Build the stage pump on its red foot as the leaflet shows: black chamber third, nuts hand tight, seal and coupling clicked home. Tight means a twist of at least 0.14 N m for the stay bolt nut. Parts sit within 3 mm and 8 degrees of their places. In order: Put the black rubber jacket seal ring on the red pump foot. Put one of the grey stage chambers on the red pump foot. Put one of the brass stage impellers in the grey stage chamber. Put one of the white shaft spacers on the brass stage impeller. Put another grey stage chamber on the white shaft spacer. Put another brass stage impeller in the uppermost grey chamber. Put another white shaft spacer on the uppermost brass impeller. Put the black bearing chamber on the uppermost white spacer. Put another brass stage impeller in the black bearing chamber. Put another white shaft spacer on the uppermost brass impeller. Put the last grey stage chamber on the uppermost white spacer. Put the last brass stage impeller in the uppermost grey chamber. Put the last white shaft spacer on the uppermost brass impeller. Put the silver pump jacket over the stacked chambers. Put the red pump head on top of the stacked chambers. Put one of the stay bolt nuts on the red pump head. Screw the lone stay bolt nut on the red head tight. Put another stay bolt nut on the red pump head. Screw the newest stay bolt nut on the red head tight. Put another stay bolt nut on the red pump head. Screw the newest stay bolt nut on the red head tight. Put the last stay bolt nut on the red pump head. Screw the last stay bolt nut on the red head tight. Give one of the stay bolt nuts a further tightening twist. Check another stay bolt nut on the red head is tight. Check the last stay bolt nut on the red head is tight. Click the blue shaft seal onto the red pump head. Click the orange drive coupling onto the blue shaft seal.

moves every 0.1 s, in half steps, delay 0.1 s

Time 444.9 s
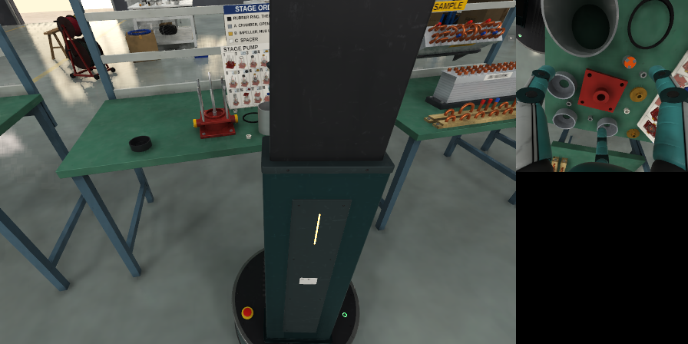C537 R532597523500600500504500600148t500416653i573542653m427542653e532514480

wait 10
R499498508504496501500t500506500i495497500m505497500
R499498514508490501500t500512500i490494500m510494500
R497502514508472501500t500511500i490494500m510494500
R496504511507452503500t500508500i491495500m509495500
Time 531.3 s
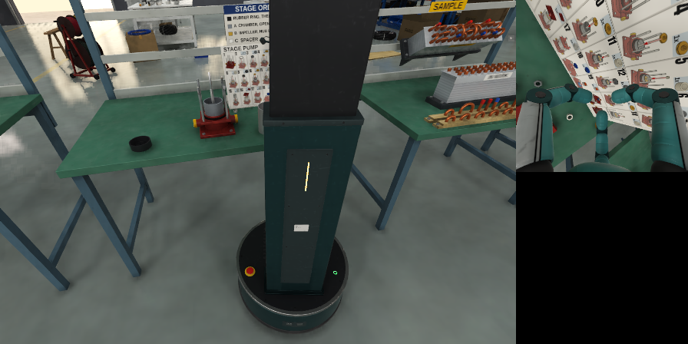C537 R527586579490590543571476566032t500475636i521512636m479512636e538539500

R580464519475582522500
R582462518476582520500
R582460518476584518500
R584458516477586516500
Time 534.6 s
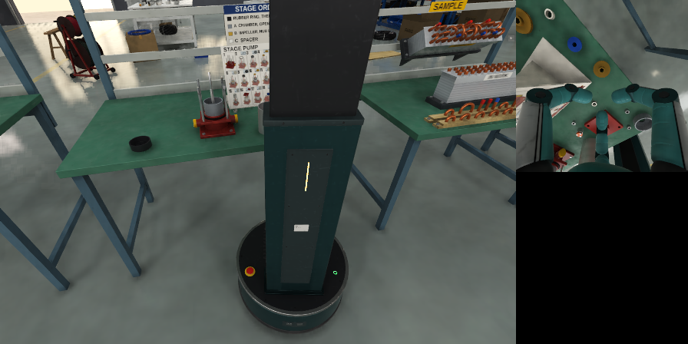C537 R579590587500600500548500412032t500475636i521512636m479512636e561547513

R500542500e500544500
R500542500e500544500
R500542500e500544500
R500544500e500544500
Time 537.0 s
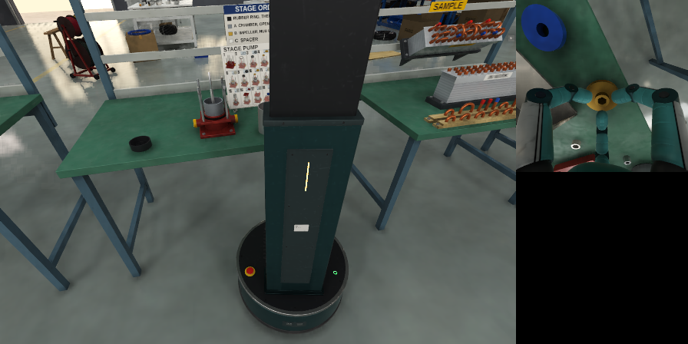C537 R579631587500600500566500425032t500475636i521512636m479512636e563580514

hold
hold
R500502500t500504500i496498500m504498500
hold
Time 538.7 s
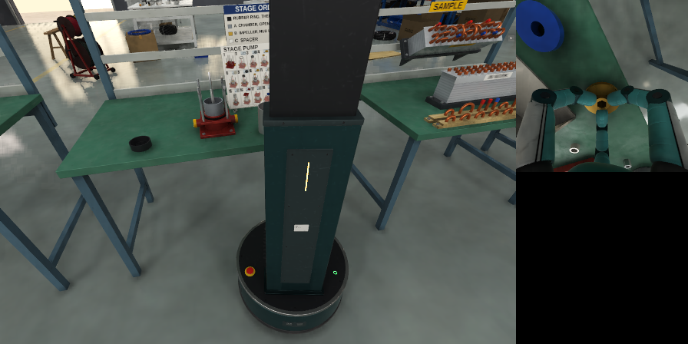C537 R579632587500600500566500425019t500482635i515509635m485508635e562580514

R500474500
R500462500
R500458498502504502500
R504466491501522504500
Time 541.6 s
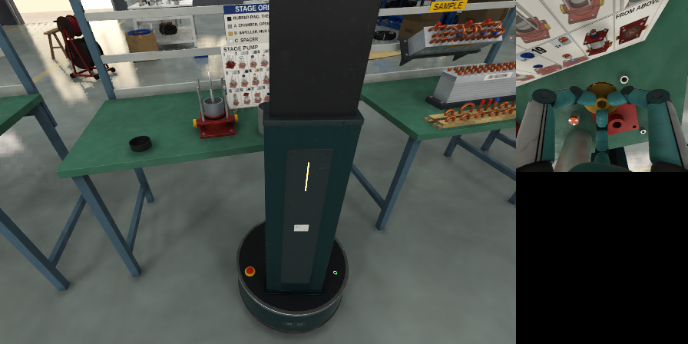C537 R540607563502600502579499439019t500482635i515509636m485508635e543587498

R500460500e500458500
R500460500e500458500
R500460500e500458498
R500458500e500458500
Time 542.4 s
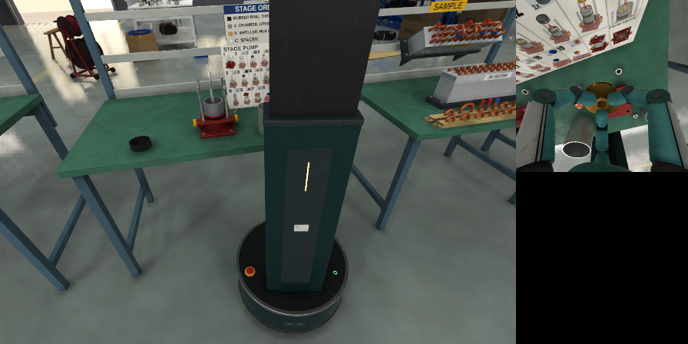C537 R540589563502600502579499439019t500482635i515509636m485508635e543569498

R500458500e500458500
R500458500e500458500
R500460500e500458500
R500458500e500458500
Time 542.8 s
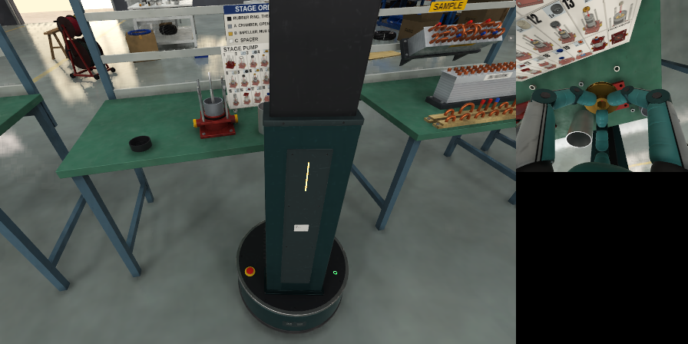C537 R540580563502600502579499439019t500482635i515509636m485508635e543560498

R500462500e498460498
R500470500e499462494
R500484498e499476494
R500494498
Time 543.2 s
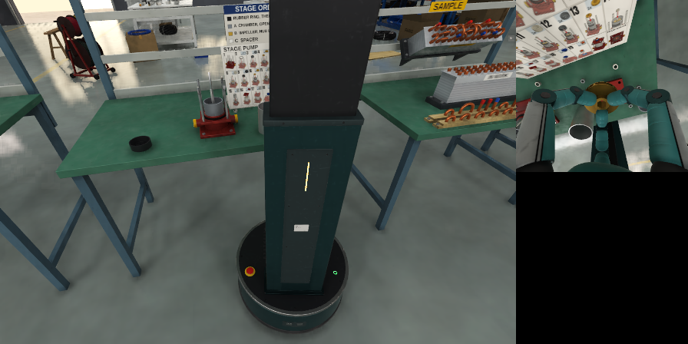C537 R540573564502600502579499439019t500482635i515509636m485508635e542552497

hold
hold
hold
Rt500506497i490493493m509494494
R496500499502496500500
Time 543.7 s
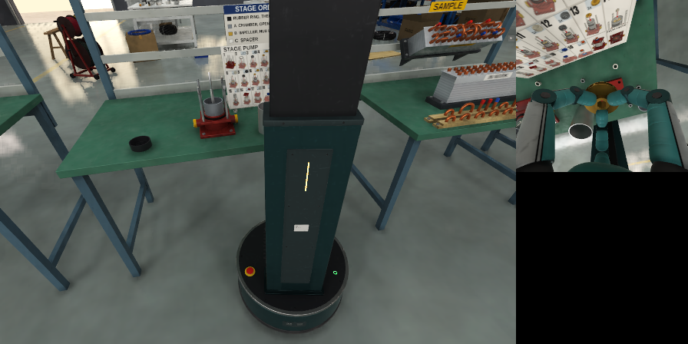C537 R540573563502600502579499439019t500482635i515509636m485508635e542551497

R491502496506486499500
R481506490512472500500
R472512485518454499500
R463516481525444499500
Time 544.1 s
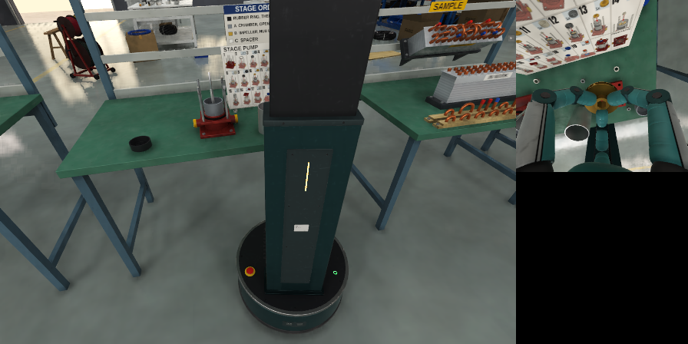C537 R538574563502600507585502448019t500482635i515509636m485508635e542552495

R459518478527440495500
R457518478530438493500
R457518480530438490500
R457518480531440488500
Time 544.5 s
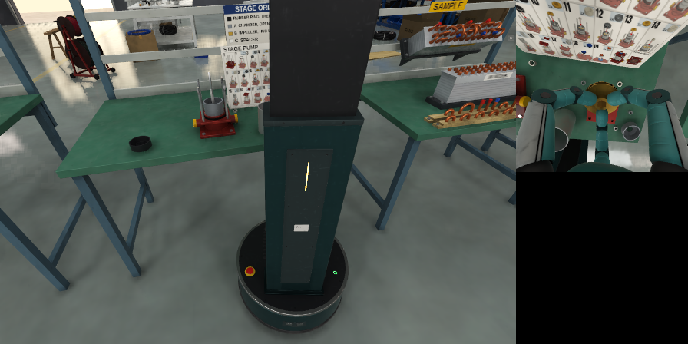C537 R530578559499597526599504489019t500482635i515509636m485508635e539557486

R457518480531442486500
R457518480532442484500
R455516479532442482500
R457514478532444480500
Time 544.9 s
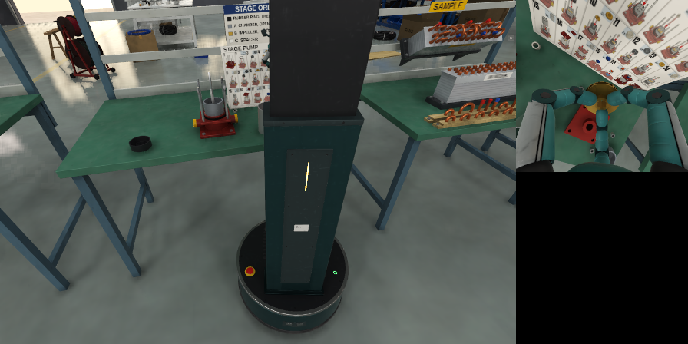C537 R520581556493588546594491532019t500482635i515509636m485508635e536560477

R459514478533444478500
R459514480532444473500
R461512480530446471500
R463508479530446469500
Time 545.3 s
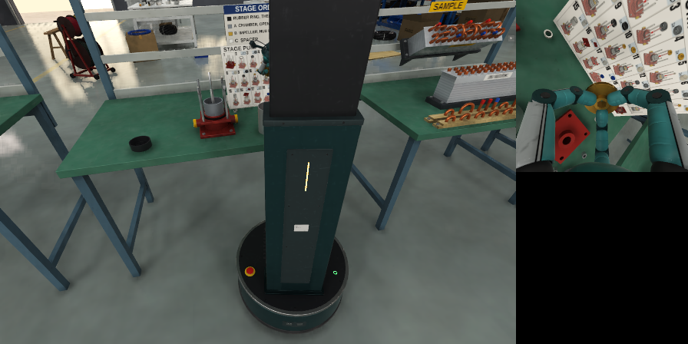C537 R511584552485578561571465561018t500482635i515509636m485508635e534562468

R465508479529446467500
R465506481527448464500
R467504481526448462500
R469502482526448462500
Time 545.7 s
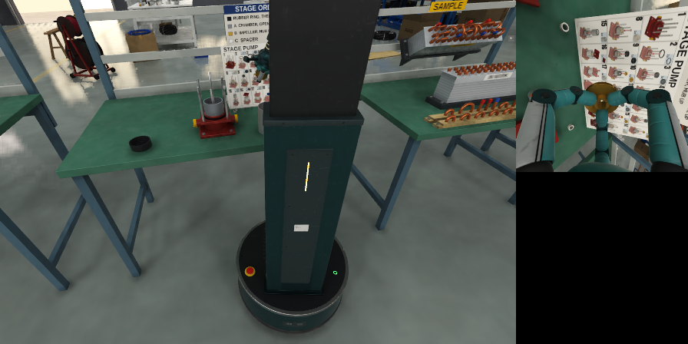C537 R503586548477569569532438572018t500482635i515509636m485508635e533563462

R471500482524450462500
R471498482522450459500
R471494482522450457500
R471492482520450459500
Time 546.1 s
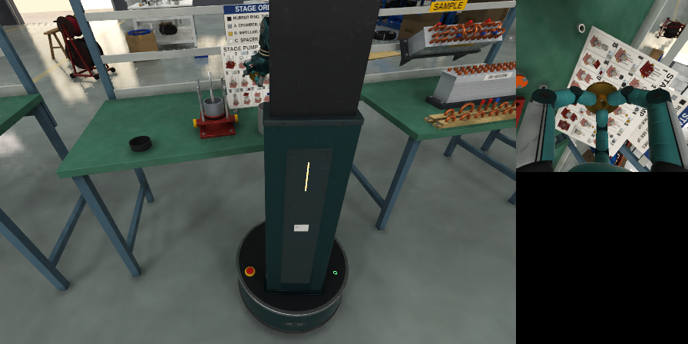C537 R497586544470564571486424563018t500482635i515509636m485508635e532563458

R471490482520450459500
R470488484518448459500
R471486482518448457500i490493493m509494494
R469484482516450456500i490493493m509494494
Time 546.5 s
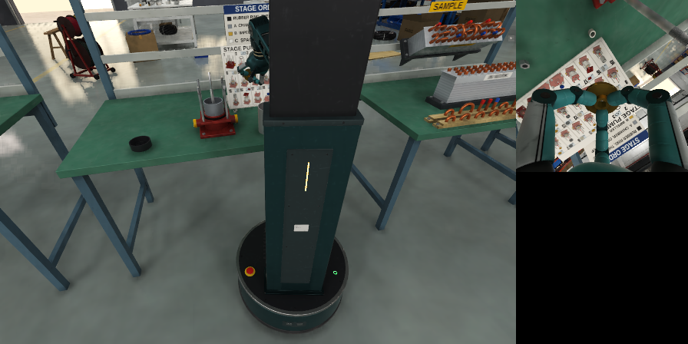C537 R490584540464564567443428538018t500482635i515509636m485508635e532563458

R467482481514450456500i490493493m509494494
R467482480514448458500i490493493m509494494
R468482478512448458500i490493493m509494494
R466478477510448457500i490493493m509494494
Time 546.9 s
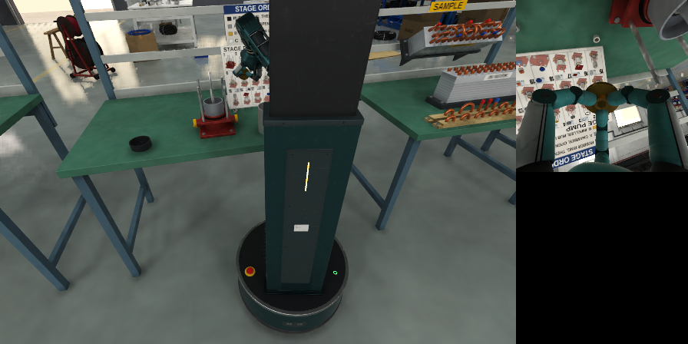C537 R484581536461570560414449504018t500482635i515509636m485508635e529563459

R464476477506448456500i490493493m509494494
R462476474504446456500i490493493m509494494
R460474474502446458500i490493493m509494494
R460472474500446459500i490493493m509494494
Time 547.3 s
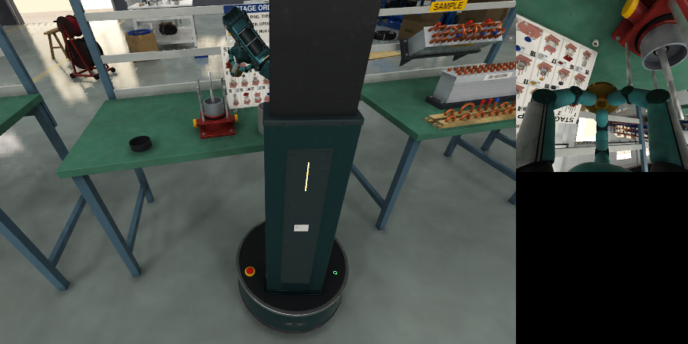C537 R476576531464579549408479467018t500482635i515509636m485508636e524562462

R462472474497444461500i490493493m509494494
R462474474495442460500i490493493m509494494
R462474474495442462500i490493493m509494494
R462474474492440466500i490493493m509494494
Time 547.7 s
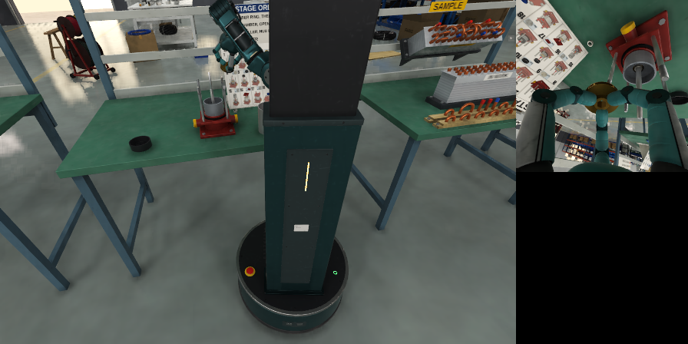C537 R468571525472590534426503432018t500482635i515509636m485508636e515560466

R464478477490440468500i490493493m509494494
R466482477490440468500i490493493m509494494
R466488477487438471500i490493493m509494494
R464494477487438473500i491493493m509494494
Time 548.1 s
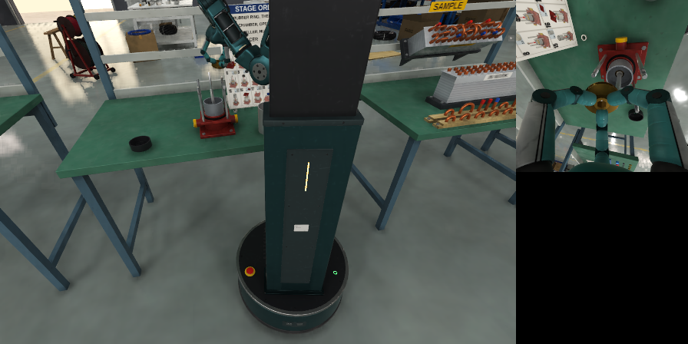C537 R460566520484597518464511407018t500482635i515509636m485508636e506557470

R464502477486438475500i491493493m509494494
R469508480488444479500i491493493m509494494
R478514486490460488500i491493493m509494494
R488514490493478495500i491493493m509494494
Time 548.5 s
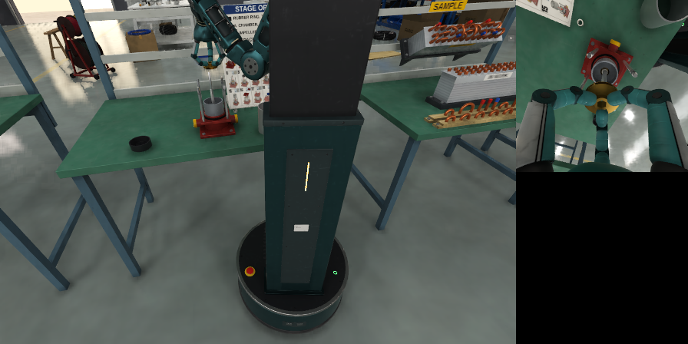C537 R453567515498600504509504400018t500482635i515509636m485508636e499554472

R495508495i491493493m509494494
R500502498498498500500i491493493m509494494
Ri491493493m509494494
Ri491493493m509493494
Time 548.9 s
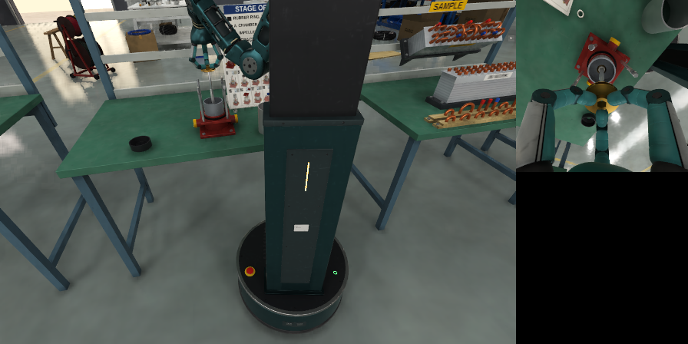C537 R452569514501600500519500402018t500482635i515509636m485508636e499553472

R500502500500498500500i491493493m509493494
R502506502500496498500i491493493m509493494
R502512502503494496500i491492492m509493493
R502514502i491492492m509493493
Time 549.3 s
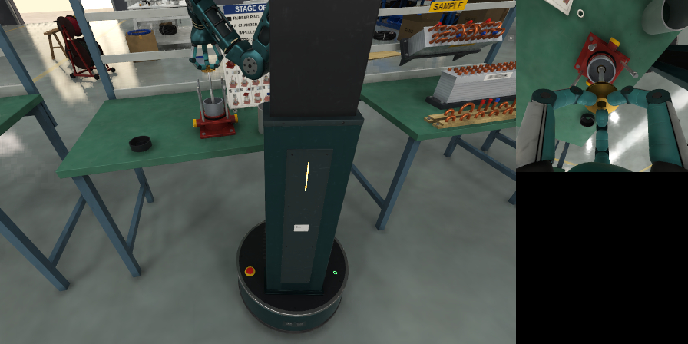C537 R452569514501600500520500402018t500482635i515509636m486508636e499554472

R500516500i491492493m509493494
R500514500i491492493m509493494
R500510500i491492493m509493494
Ri491492492m509493493
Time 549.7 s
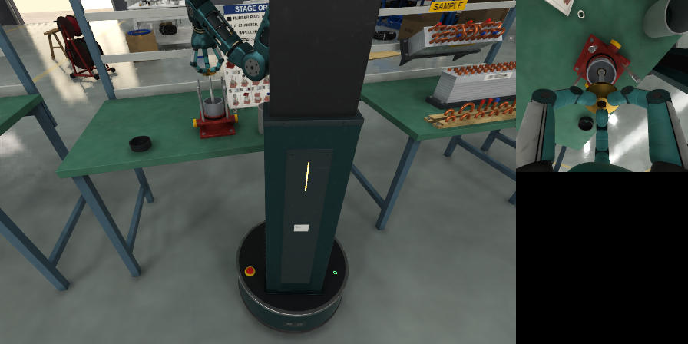C537 R452573514502600501522501402018t500482635i515509636m486508636e501555471

Ri491492492m509493493
Ri491492493m509493493
Ri491492493m509493493
R500506500i491492493m509493493
R500522500i491492493m509493493
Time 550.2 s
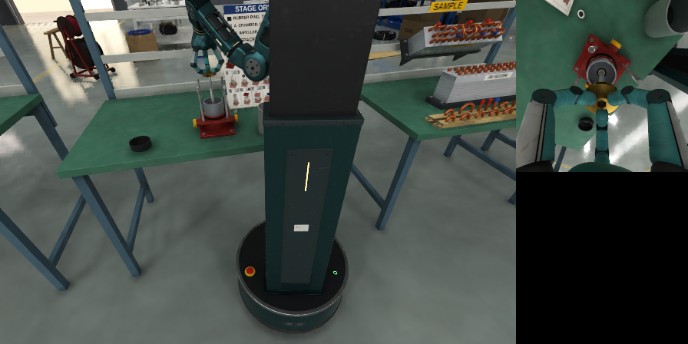C537 R452573514502600501522501402018t500482635i515509636m486508636e501555471

R500542498i491492493m509493493
R500560498i491492493m509493493
R500566500i491492493m509493493
R500552500i491492493m509493493
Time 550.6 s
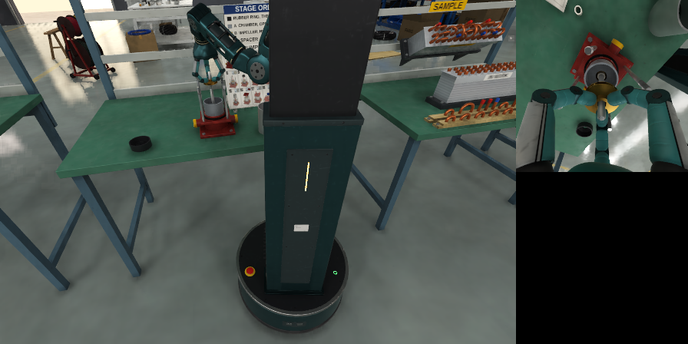C537 R452583514503600501522500402018t500482635i515509636m486508636e505557469

R500536500500500500500i491492493m509493493
R500528500i491492493m509493493
R500524500i491492493m509493493
Ri491492493m509493493
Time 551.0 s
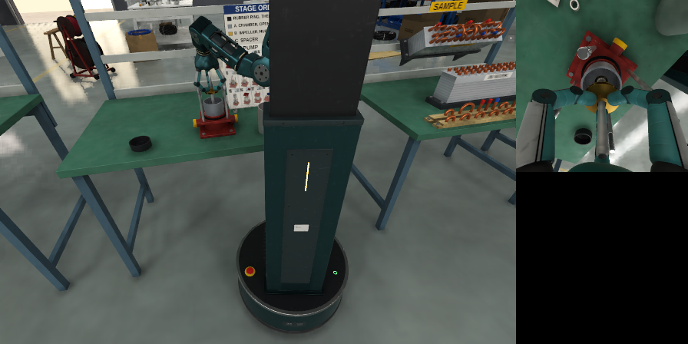C537 R452591514503600501522500402018t500482635i515509636m486508636e508558467

R502502500i491492493m509493493
Ri491492493m509493493
R500500500i491492493m509493493
Rt500490503i493496496m506496496
Rt500489504
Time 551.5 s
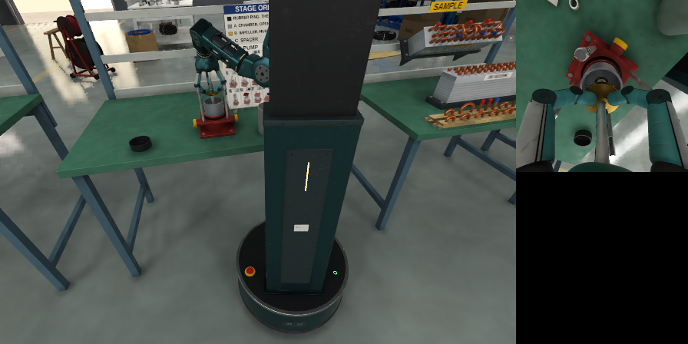C537 R452592514503600501522500402018t500482636i515509636m486508636e509558467

Rt500489503
Rt500488503
Rt500488502i495497496
Rt500488502
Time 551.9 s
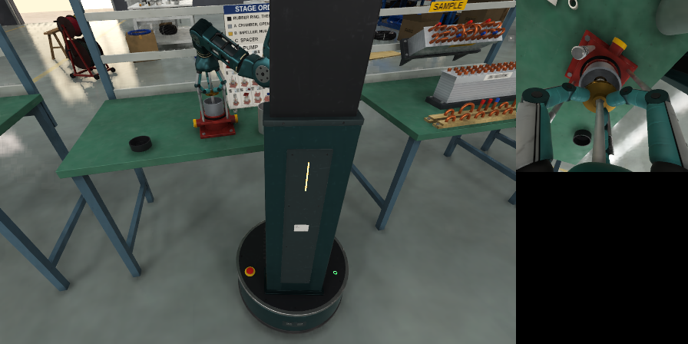C537 R452592513503600501522501402024t500470638i514508635m487508635e509558467

Rt500488502
Rt500487502
Rt500486502
Rt500486502
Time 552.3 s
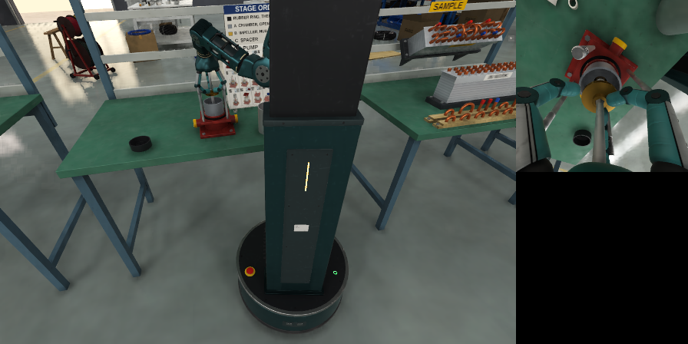C537 R452592513503600501522500402035t500455641i514508635m487508635e509558467

hold
hold
R499500504490500498500
R499502504480500496500
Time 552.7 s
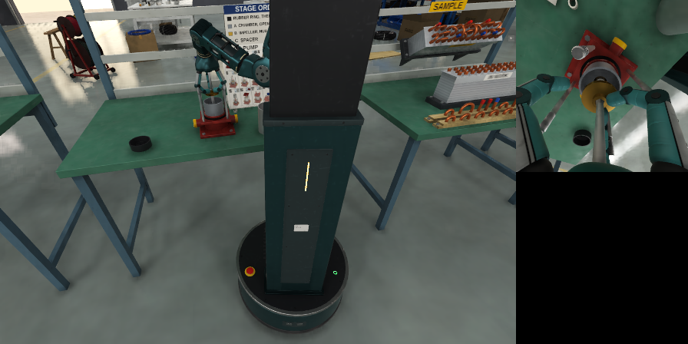C537 R452592513503600501522500402044t500441643i514508635m487508635e509558467

R499502506473500493500
R499502506469500492500
R499502504467500492500
R499502504467500492500
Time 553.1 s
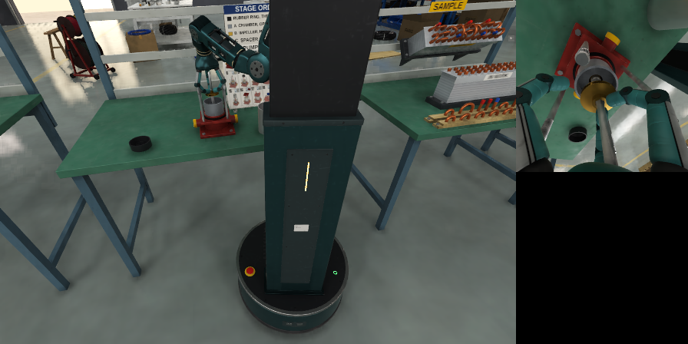C537 R452593513507598483522482404044t500440643i514508635m487507635e504556473

R499502504467500492500
R499502504467500494500t500485500
R499502504467502494500
R500502502469502492500t500487500
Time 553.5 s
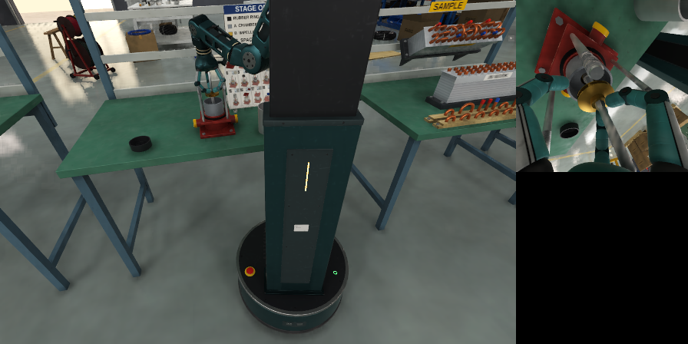C537 R452593512512591460520459411044t500437643i512507634m489507634e499551481

R500500502471500492500t500491500
R500500502476500496500t500492500m502498499
R500498502486500497500t500492499i498498498m501498499
hold
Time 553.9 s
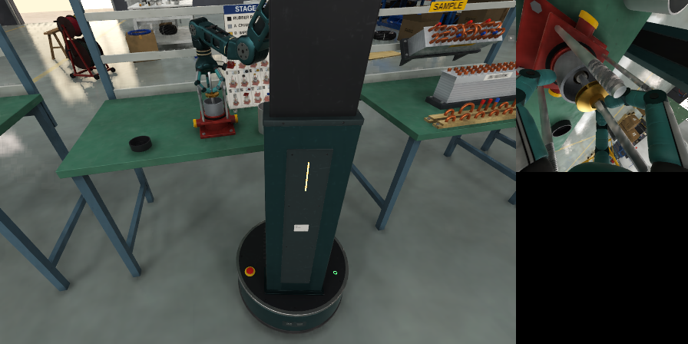C537 R452593511516580442518440422053t500420643i512507633m490506633e495546488

Rt500493499
Rt500493499
Rt500501504
Rt500501504
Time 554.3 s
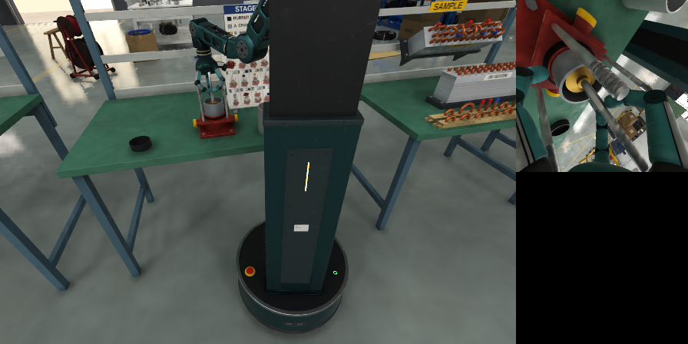C537 R452593511516579441517439423059t500411642i511506633m490506633e495545488

Rt500491497
Rt500486495
Rt500487495
Rt500490496
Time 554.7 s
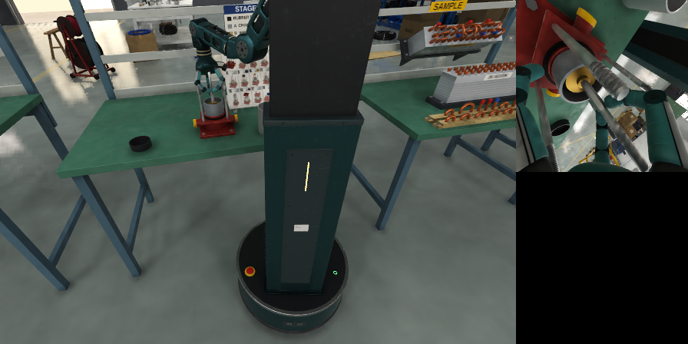C537 R452593511516579441517439423064t500403641i511506633m490506633e495545488

Rt500491496
Rt500493496
Rt500494496
hold
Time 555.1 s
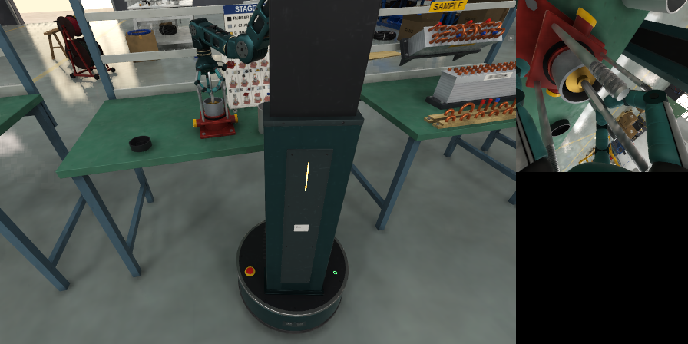C537 R452593511516579441517439423072t500391636i511506633m490506633e495545488

hold
R500514502
R500528502
R502540502
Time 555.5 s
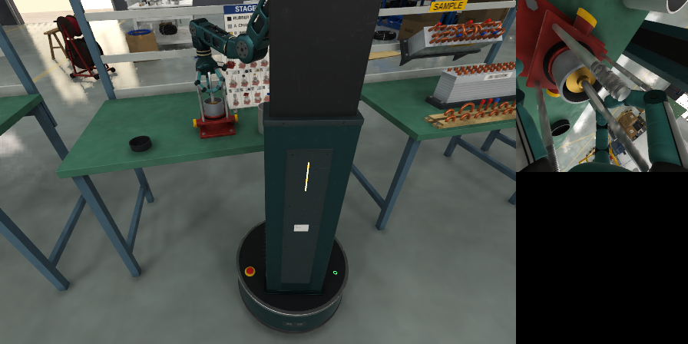C537 R452594511516579441517439423075t500388634i511507633m490506633e495545488

R500544502
R500542502
R500534502
R500520502
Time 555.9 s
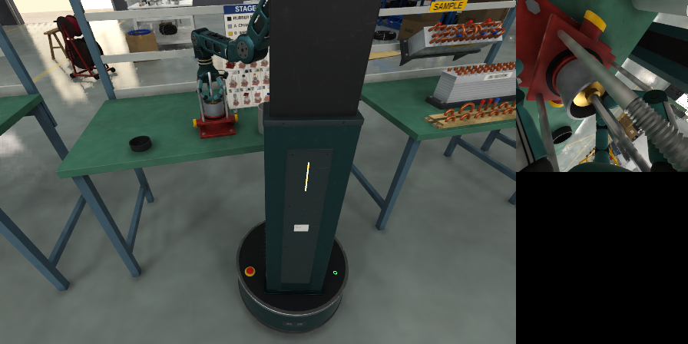C537 R452603511516579441517438423075t500388634i511506633m490506633e495546488

hold
Rt500496498
hold
Rt500498498i507504505m493504505
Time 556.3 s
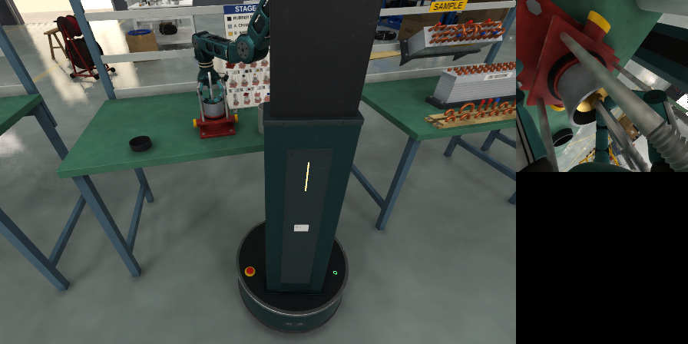C537 R453604511516579441518439423076t500386633i511506633m490506632e495546488

hold
Ri507504504
Ri500500502m498501503
Ri496498501m504498501
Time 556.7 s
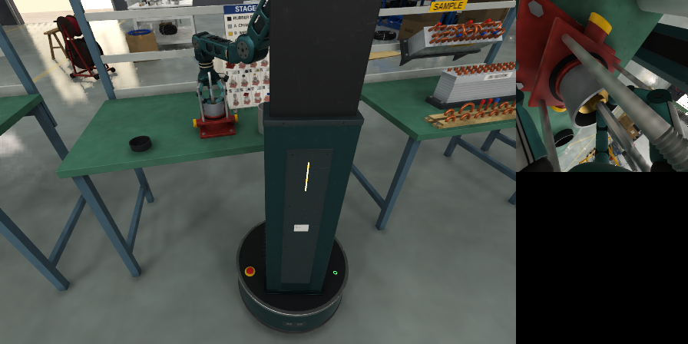C537 R452605512516579441517439423086t500385631i517510637m484509636e495546488

Ri496498501m504498501
Ri496498501m504498501
Ri499500502m504498501
Ri501501502m503498501
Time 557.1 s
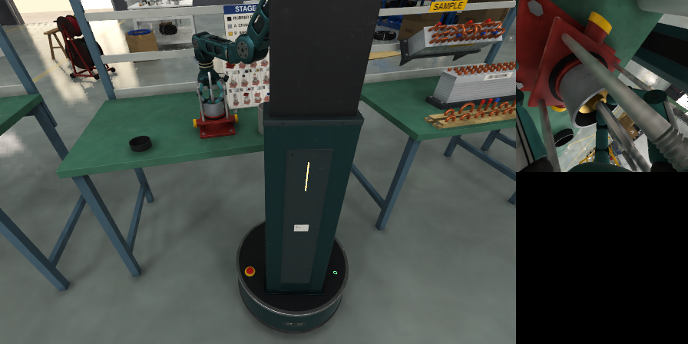C537 R452605512516579441517439423081t500385631i514508639m487508638e495546488

R500502500i502501503m501499502
Ri502501503m498501503
Ri502501503m495503504
Ri503502503m492504504
Ri505503503
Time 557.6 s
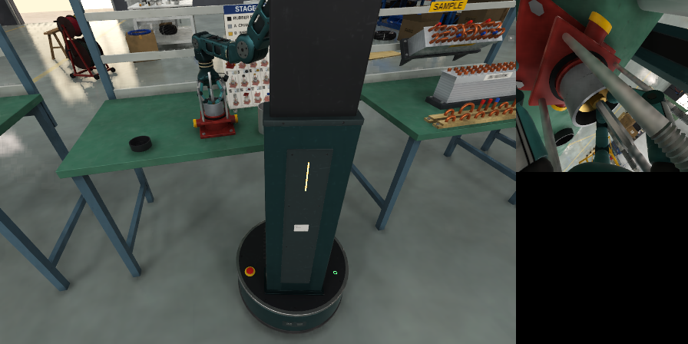C537 R452605512516579441518439423082t500385631i515509642m487508642e495546488

Ri507504504m492505504
R500490498i508505504
R500474498i508505504m492505504
R500454498502500500500m495503503
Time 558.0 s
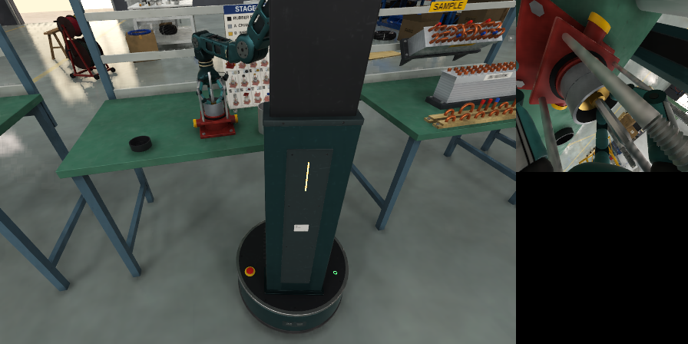C537 R452603512516579441517439423092t500385631i521512646m480512645e495546488

R500436498508500501500i498499502m502499502
R500432500524500504500i496498501
R502438502541500510500i496498501m504498501
R502436500555500512500i496498501m504498501
